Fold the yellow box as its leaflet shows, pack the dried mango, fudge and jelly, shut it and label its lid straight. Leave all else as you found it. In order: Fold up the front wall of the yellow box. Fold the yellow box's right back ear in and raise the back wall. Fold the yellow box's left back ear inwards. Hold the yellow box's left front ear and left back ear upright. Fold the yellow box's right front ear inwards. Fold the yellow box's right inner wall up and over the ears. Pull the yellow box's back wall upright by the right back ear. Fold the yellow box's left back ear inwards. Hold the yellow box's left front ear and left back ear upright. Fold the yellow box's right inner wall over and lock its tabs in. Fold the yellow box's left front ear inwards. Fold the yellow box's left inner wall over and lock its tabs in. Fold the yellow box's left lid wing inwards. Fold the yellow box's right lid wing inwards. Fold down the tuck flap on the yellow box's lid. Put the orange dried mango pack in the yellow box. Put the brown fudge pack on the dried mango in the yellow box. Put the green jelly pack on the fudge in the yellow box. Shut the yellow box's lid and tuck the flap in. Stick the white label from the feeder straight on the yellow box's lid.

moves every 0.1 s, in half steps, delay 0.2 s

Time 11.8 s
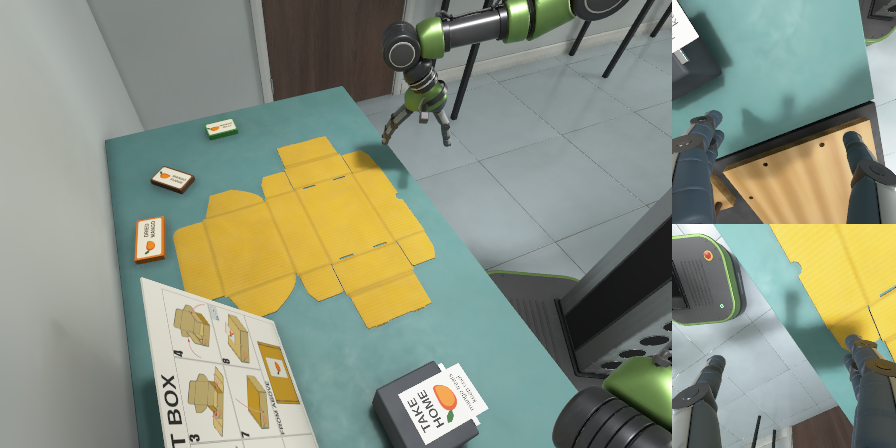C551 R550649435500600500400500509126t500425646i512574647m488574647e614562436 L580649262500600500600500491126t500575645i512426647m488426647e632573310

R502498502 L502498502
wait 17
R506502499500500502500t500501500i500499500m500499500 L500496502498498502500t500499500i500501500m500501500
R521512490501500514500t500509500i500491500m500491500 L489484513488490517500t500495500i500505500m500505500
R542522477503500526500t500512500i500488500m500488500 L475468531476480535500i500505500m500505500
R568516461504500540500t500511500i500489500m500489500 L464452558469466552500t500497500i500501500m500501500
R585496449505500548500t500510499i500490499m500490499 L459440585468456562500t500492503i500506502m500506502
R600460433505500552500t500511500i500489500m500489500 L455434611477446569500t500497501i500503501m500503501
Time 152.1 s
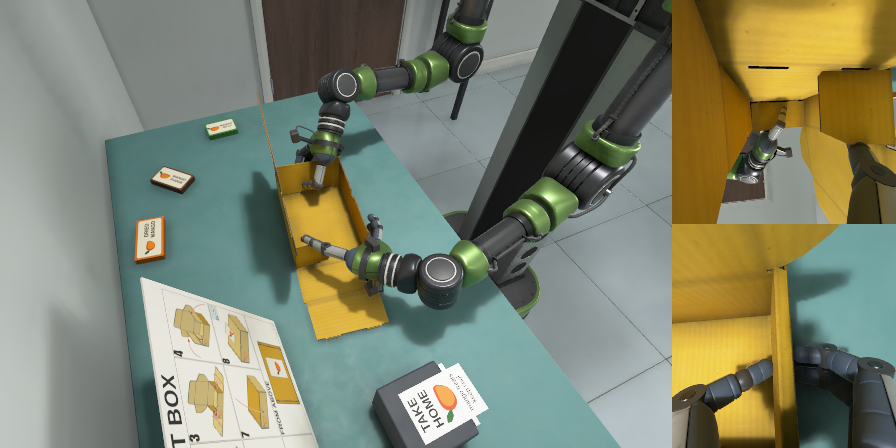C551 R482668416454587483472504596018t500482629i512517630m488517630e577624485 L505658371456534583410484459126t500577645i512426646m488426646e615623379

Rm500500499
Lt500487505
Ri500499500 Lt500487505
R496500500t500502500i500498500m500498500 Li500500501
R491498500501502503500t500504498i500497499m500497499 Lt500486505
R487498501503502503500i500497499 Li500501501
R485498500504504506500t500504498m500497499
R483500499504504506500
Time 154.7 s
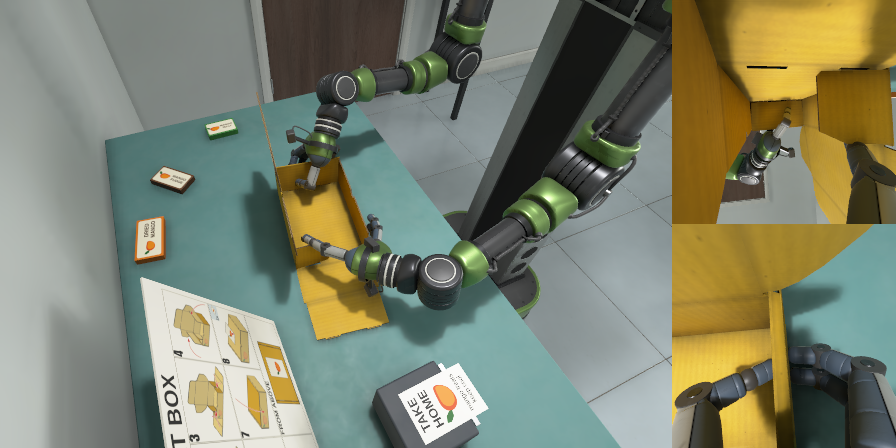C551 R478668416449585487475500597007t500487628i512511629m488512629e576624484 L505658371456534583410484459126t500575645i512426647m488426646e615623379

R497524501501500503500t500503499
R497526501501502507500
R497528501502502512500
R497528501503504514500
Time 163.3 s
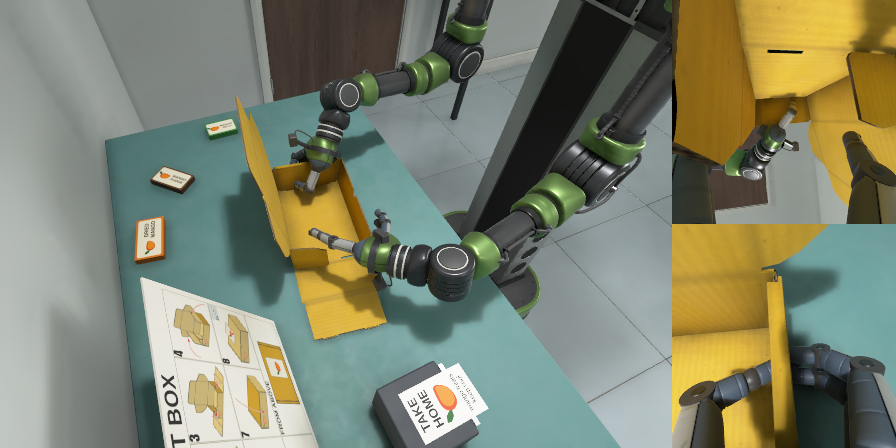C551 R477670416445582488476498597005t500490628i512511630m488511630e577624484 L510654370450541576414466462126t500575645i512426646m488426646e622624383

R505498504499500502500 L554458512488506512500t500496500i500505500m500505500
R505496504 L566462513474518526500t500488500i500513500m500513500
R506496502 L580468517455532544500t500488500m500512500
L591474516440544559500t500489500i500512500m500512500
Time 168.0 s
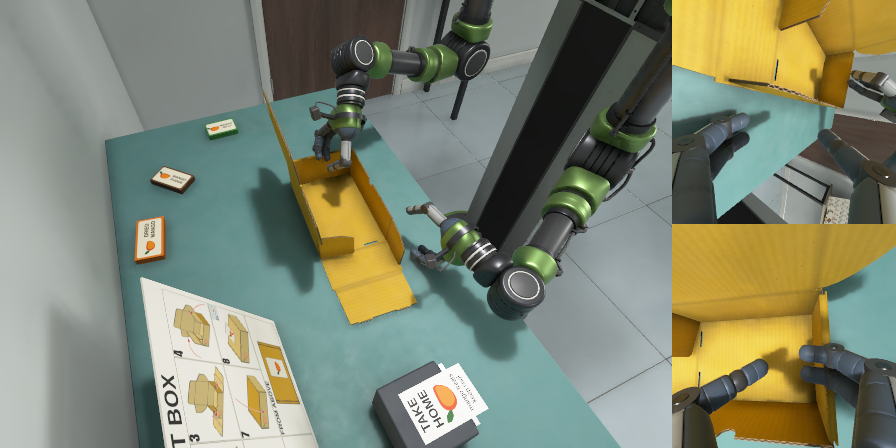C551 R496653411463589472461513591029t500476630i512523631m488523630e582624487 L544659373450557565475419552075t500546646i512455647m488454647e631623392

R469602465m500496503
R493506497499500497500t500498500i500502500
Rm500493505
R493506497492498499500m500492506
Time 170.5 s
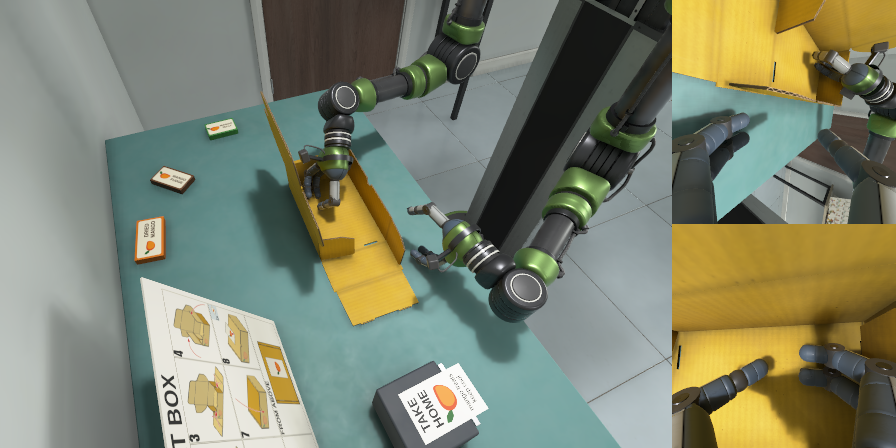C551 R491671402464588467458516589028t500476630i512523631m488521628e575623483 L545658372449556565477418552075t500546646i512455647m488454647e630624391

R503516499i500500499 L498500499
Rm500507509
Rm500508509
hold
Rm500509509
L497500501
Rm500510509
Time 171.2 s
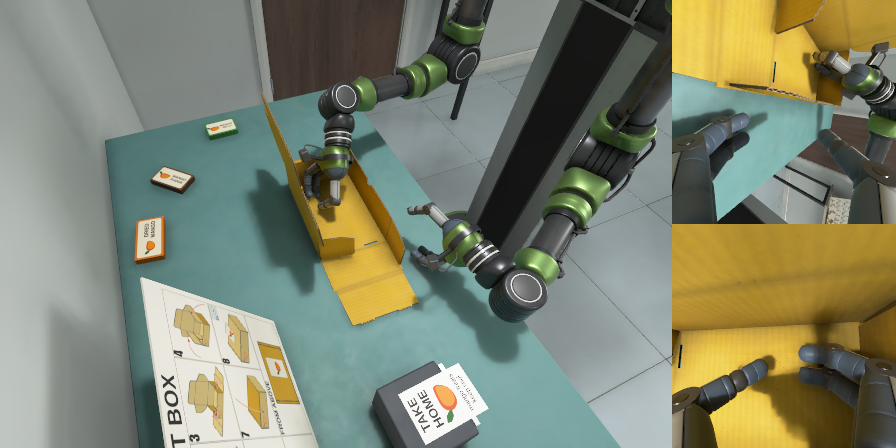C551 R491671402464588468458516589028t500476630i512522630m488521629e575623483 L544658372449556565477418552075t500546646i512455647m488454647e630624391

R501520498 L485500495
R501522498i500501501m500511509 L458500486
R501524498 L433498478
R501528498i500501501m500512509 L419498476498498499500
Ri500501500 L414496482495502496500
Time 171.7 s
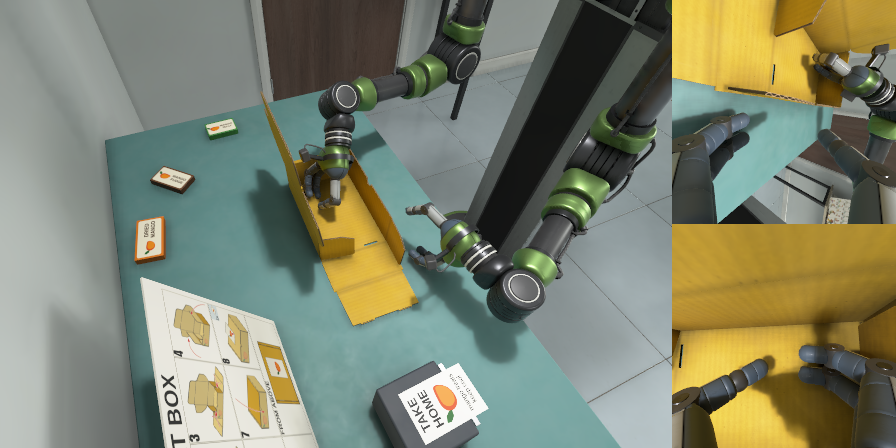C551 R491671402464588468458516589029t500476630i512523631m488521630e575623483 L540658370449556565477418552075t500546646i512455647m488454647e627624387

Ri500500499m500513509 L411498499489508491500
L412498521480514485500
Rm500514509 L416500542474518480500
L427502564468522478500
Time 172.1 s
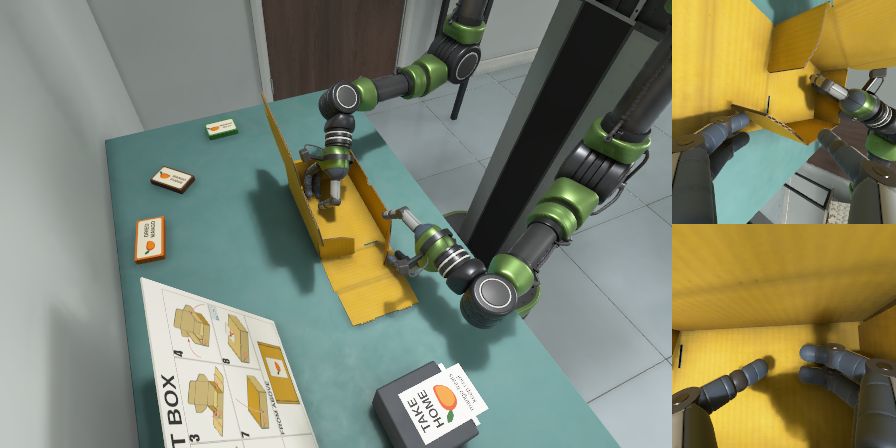C551 R491671402464588468458516589029t500476630i512523630m488521630e575623483 L526658369453561564476422557075t500546646i512454647m488454647e619623380

Rm500515509 L440504579463524475500
L457506590465526476500
L475506594468522478500i500501500
Rm500516510 L497508592477518483500m500502500
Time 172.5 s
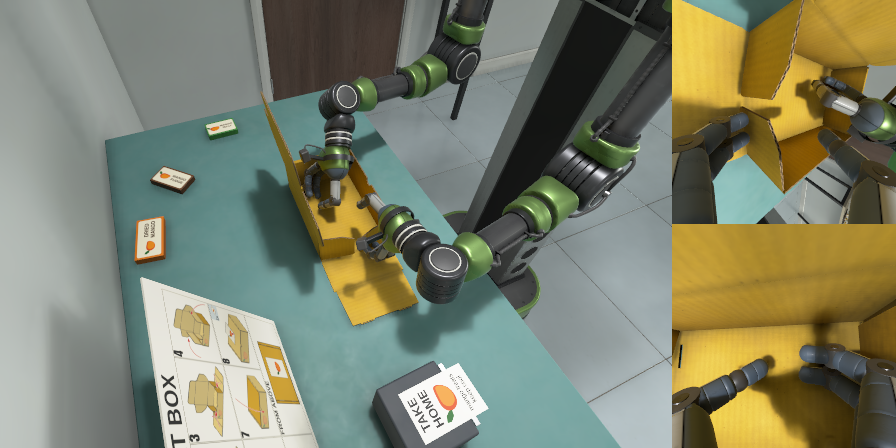C551 R491671402464588468458515590029t500476630i512523630m488521630e575623483 L517659379469576557475435572076t500546646i512454647m488454647e612622378

L517508588485510489500
Rm500517510 L524506569493506495500m500503500
Lm500503500
L508502517m500503500
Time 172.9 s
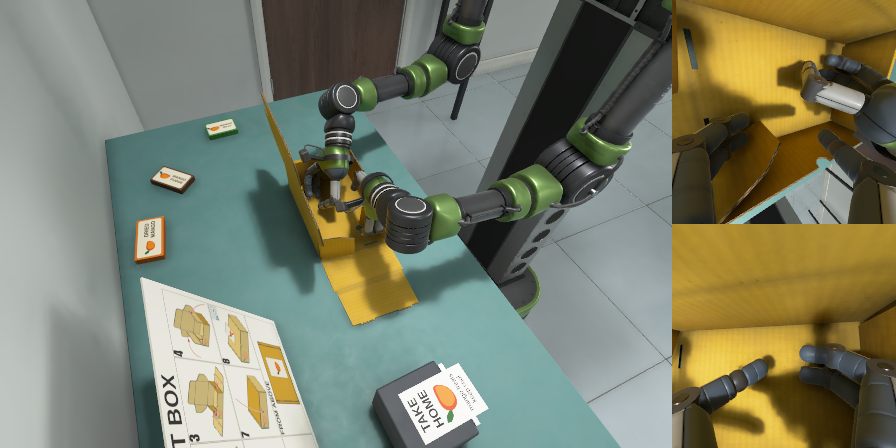C551 R491671402464588468458516590029t500476630i512523630m488522630e575623483 L517660395482586548477449583076t500546646i512454647m488453646e613623381

L504504506501500498500m500506500
L494498493t500492491i500509491m500510495
Rm500517510 L479484473t500488486i500512486m500513491
L470468448504498500500t500488485i500512485m500515488
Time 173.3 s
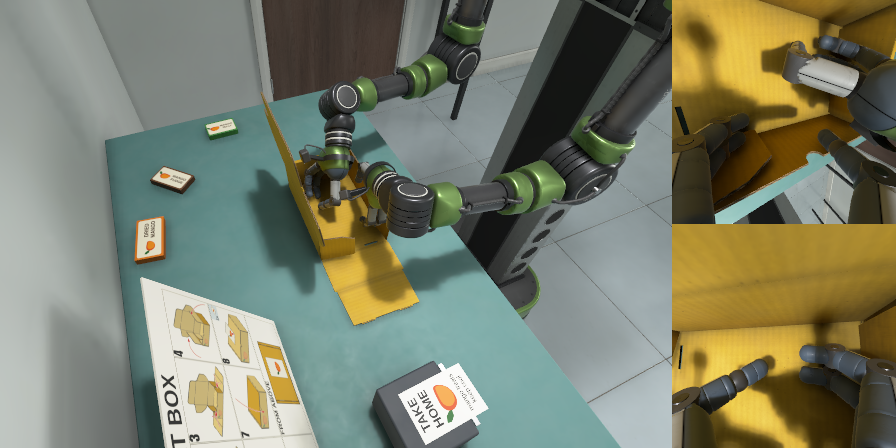C551 R491671402464588468458515590029t500476630i512523630m488522630e575623483 L518660396482586548478449583074t500545644i512457645m488451645e613623382

Rm500518510 L472452423507496503500t500489490i500510491m500514488
L492446407512492507500t500489495i500510496m500512492
L515442400517486512500t500494499i500503499m500511496
L542460392510482511500t500495500i500505500m500506499
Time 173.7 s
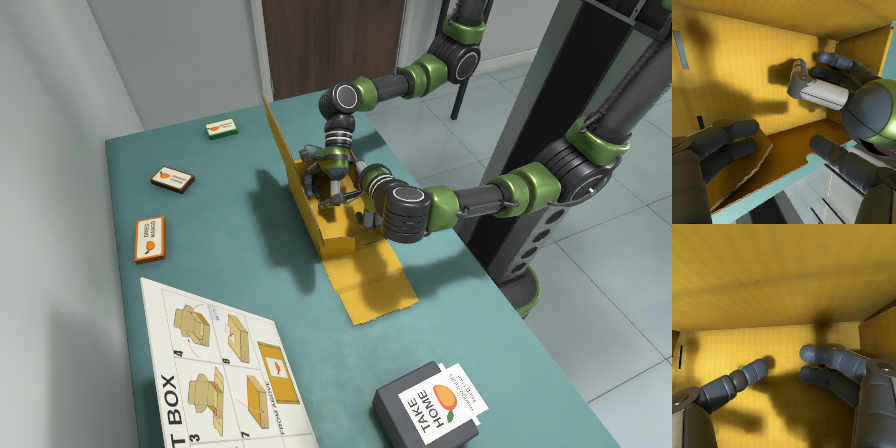C551 R491671402464588468458516590029t500476630i512523630m488522630e575623483 L514655388481585550477447582045t500531630i512470631m488468633e608622378

L569494381495484507500t500498499i500502499m500501499
L582530370477486499500t500493497i500507498m500504498
L580556360463490490500t500498500i500501500m500502500
L560572356456494481500t500495498i500504499m500505499
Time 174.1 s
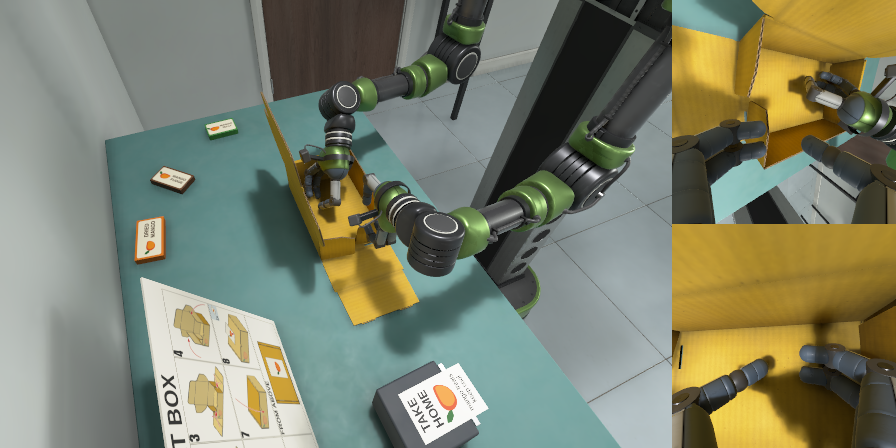C551 R491671402464588468458516590029t500476630i512523630m488522630e575623483 L523650367471583548473444578031t500524628i512476630m488476630e613622377

L528582355454500471500t500502502i500499501m500500501
Rm500519510 L496580372458504467500
L471568400467506466500t500503502m500498501
L465548435479506473500
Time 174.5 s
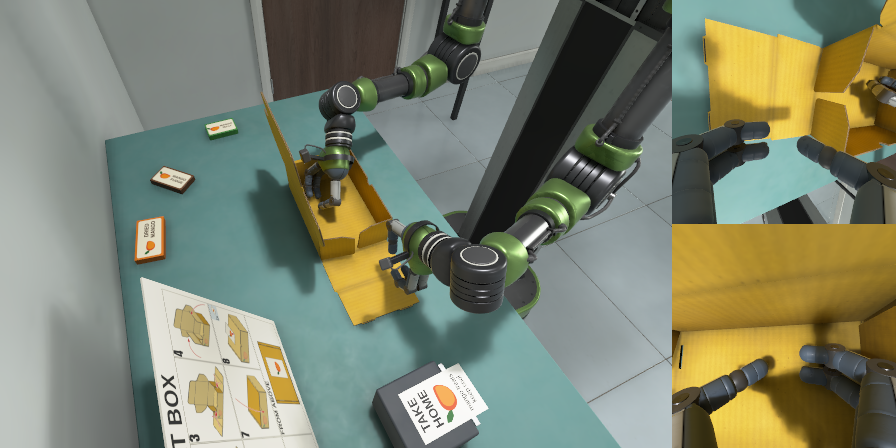C551 R491671402464588468458516590029t500476630i512523630m488522630e575623483 L531662344481594527466468588028t500522629i512478630m488478630e610621371

L473526467487504484500
hold
L494504498
hold
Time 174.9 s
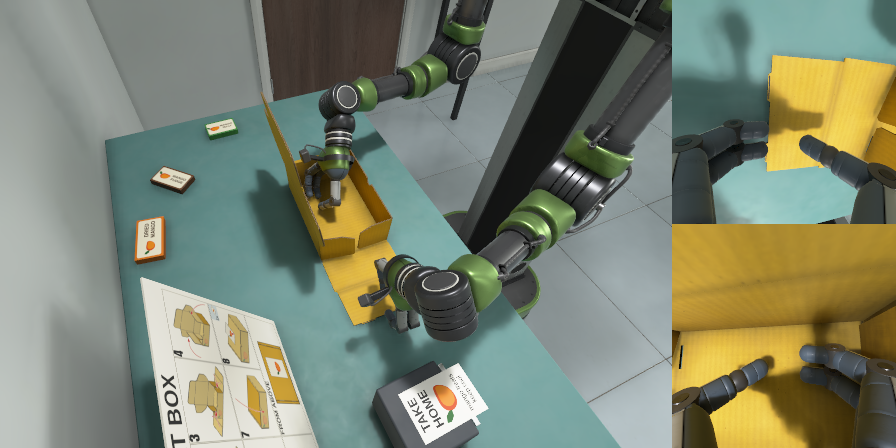C551 R491671402464588468458516590029t500476630i512523630m488522630e575623483 L527668336493598519465480591030t500524630i512477630m488477630e602618365

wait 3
L497502501
L495502502
hold
L496502500
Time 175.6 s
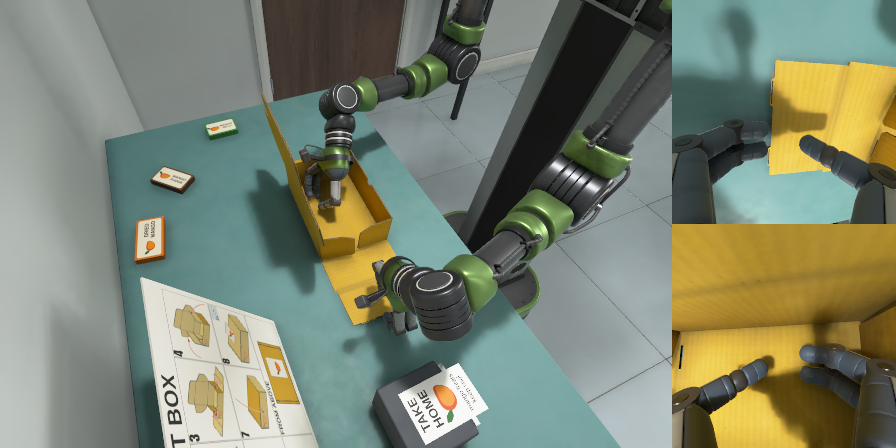C551 R491671402464588468458516590029t500476630i512523630m488522630e575623483 L527669335493598518465481592030t500524630i512477630m488477631e602618365

hold
hold
L499520502
L501534503
L499534508
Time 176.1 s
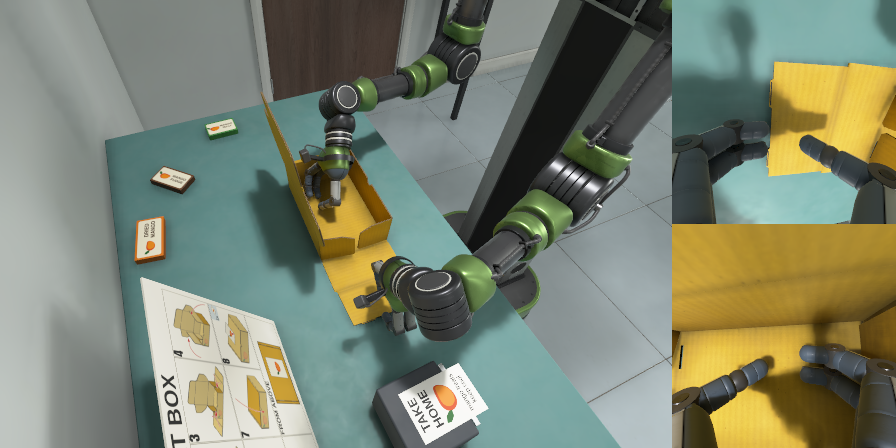C551 R491671402464588468458516590029t500476630i512523630m488522630e575623483 L526669335493598518465481592030t500524630i512477630m488477631e602618365

L495520511
L492508518
Rm500519509 L490504522
L492504518
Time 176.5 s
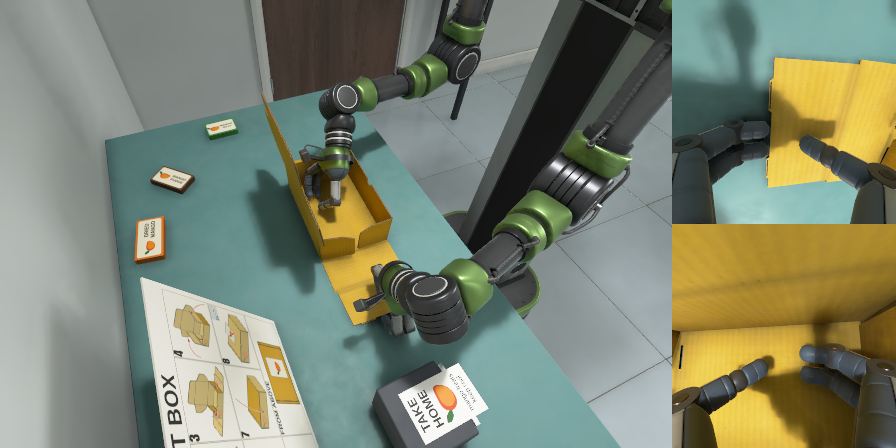C551 R491671402464588468458515590029t500476630i512523630m488522630e575623483 L526673336493598518465481592030t500524630i512477630m488477630e602618366

L494504513
L495494511
L495480511i500505500m500504500
Rm500517510 L495468511m500505500
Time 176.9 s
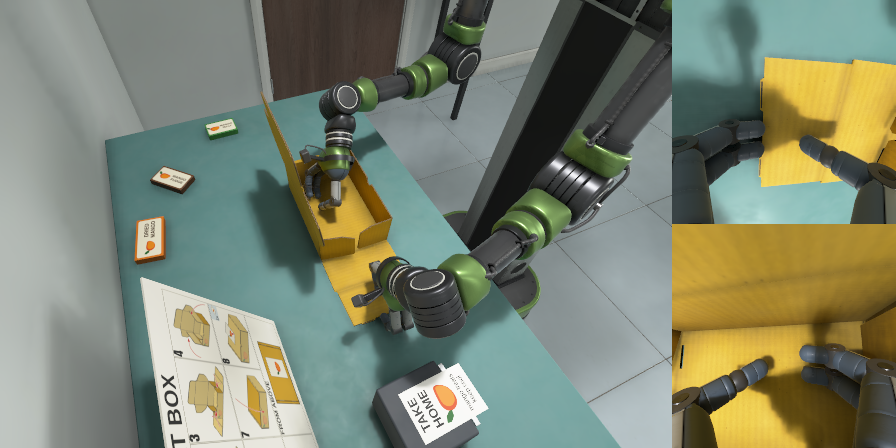C551 R491671401464588468458515590030t500476630i512523630m488524630e575623483 L526673338493598517465481592034t500524630i512473631m488473631e602619367

Rm500516510 L494460513i500507499m500507499
L493456517i500508498m500508498
L490454522i500509497m500509497
L488454528i500509497m500509497
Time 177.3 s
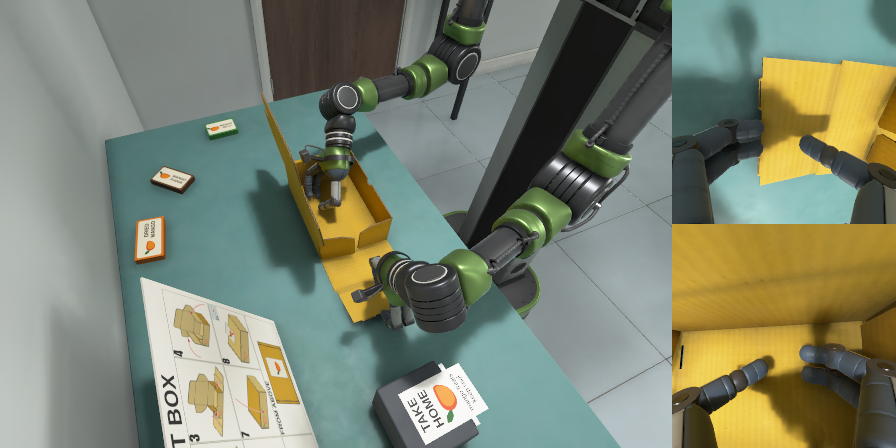C551 R491671401464588468458515590030t500476630i512523630m488524630e575623483 L525668339493598518465481592034t500524630i512473632m488473632e602619367

Rm500516510 L488456534i500509497
L486460538m500507498
Rm500515510 L488468534504500500500
L501492494515498506500
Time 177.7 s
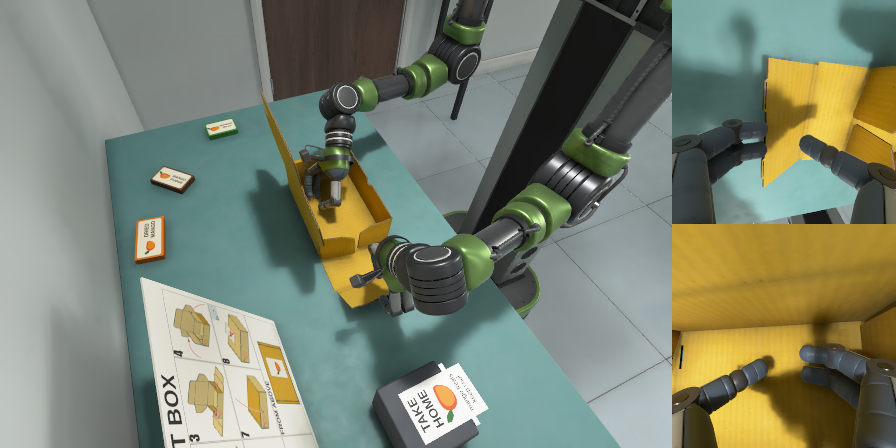C551 R491671401464588468458515590030t500476630i512523630m488523630e575623483 L524660342493598517465481592029t500524630i512478630m488478630e602619368

L517520451528496512500i500502499
L526552430533496514500i500501500m500501500
Rm500517510 L524574440532500512500i500499500m500499501
L512572466523502508500i500497501m500498501
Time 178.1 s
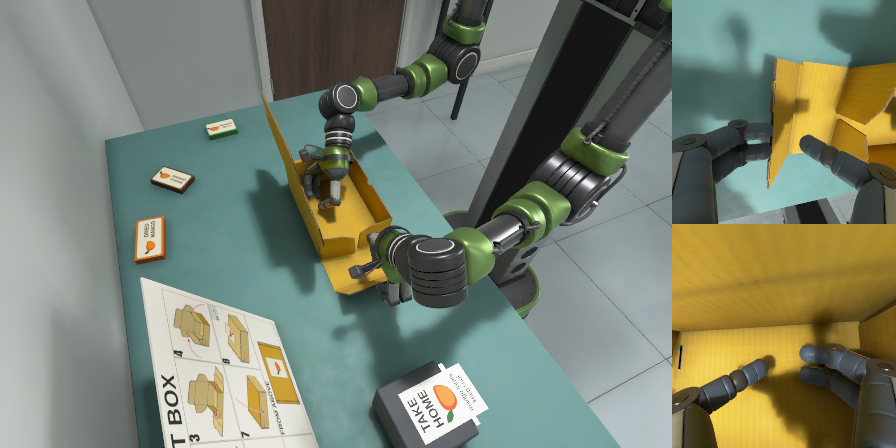C551 R491671402464588468458516590029t500476630i512523630m488521629e575623483 L525659341489596526465472589025t500524630i512482629m488482629e602618365

Rm500517510 L503560488i500496501m500496501
L498536499i500496501m500496501
Rm500517510
hold
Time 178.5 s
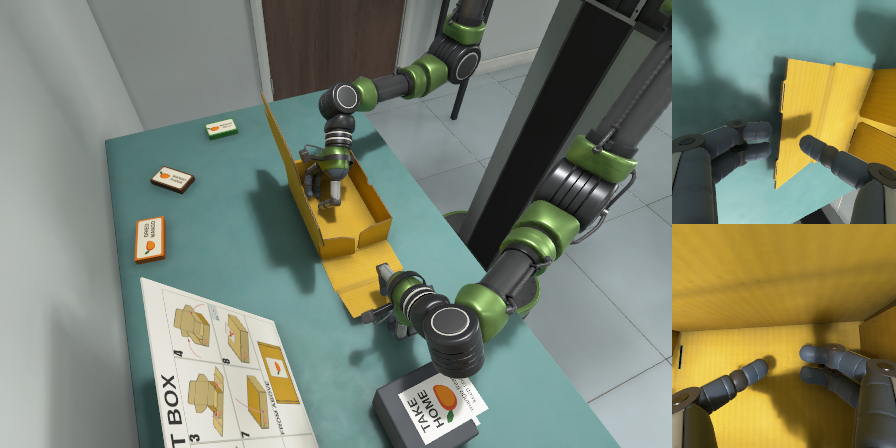C551 R491671402464588468458515590029t500476630i512523630m488522630e575623483 L527670335485591538467459585028t500524630i512479630m488479630e601617360

hold
hold
L482496536500498504500m500499500
Rm500518510 L467486571502496510500t500504500i500496501m500495500
L455460600505494524500t500509500i500491501m500490500
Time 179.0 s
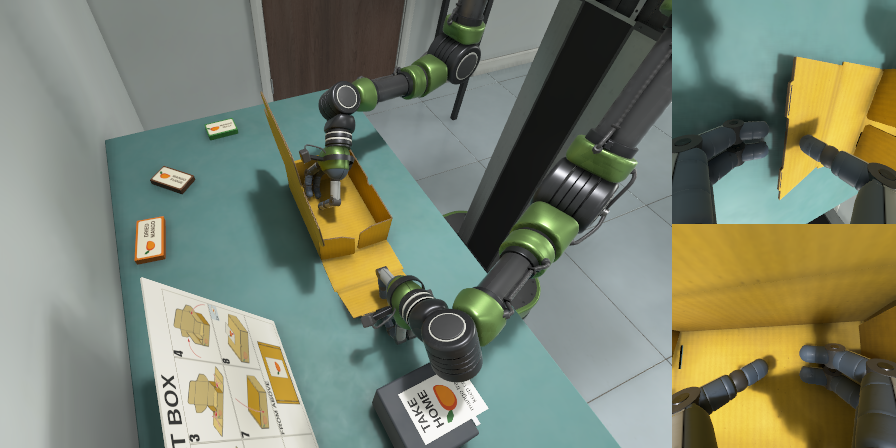C551 R491671402464588468458516590029t500476630i512523630m488522630e575623483 L527671335485591538467459585030t500524630i512477630m488478631e601617361

L452426606507494534500t500509500
L452390606508498543500i500494500m500494500
L454364606509504545500i500497499
L453368615511512544500
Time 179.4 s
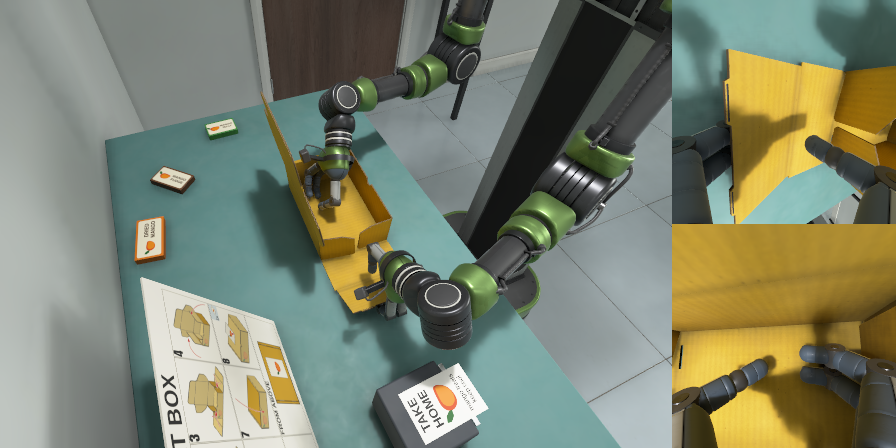C551 R491671402464588468458515590029t500476630i512523630m488522630e575623483 L520663350472588539470453583046t500532630i512469631m488469631e607621370

L454388622514516543500
L455430620513516536500m500501500
L458468608511512531500i500501500
L468502580506508522500m500502500
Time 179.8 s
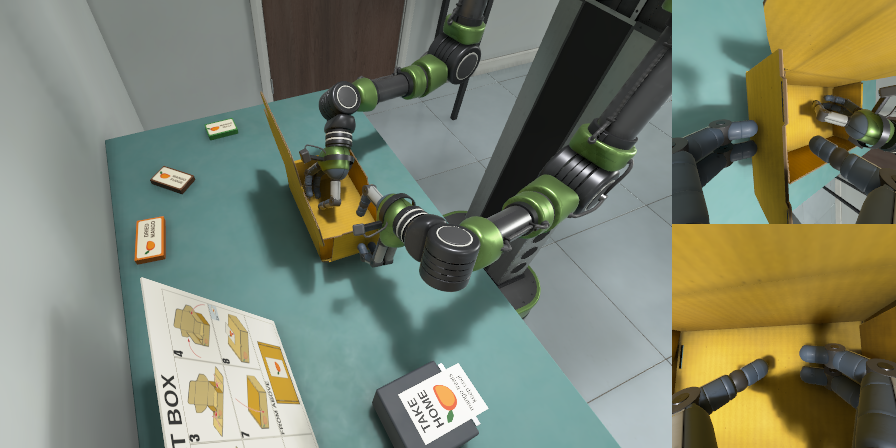C551 R491671402464588468458516590029t500476630i512523630m488523630e575623483 L511641371453575547490443581050t500533630i512467630m488466631e611622376

L482516542502504516500
L503510484498502514500m500502500
L523494432499498513500m500502500
L543478370502490512500m500501500
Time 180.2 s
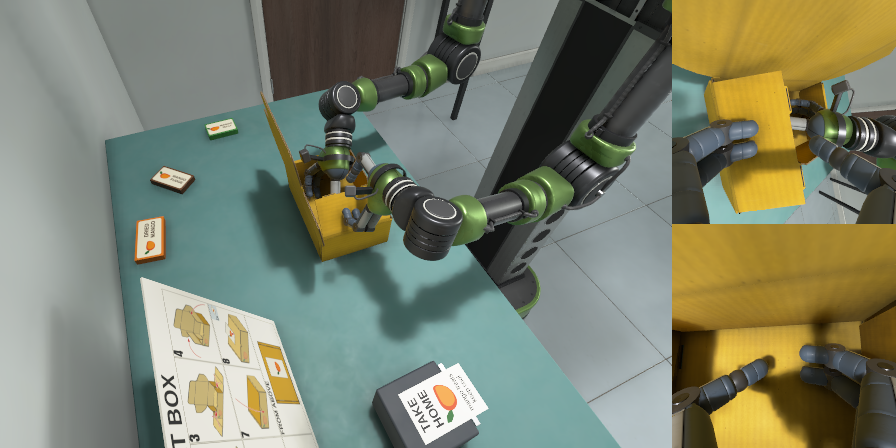C551 R491671402464588468458516590029t500476630i512523630m488523630e575623483 L508641381447569550499441580049t500533630i512468630m488467630e613623379

L559468329505482509500
L569474301507474509500
L573490292508470508500m500499500
L570518303507472505500
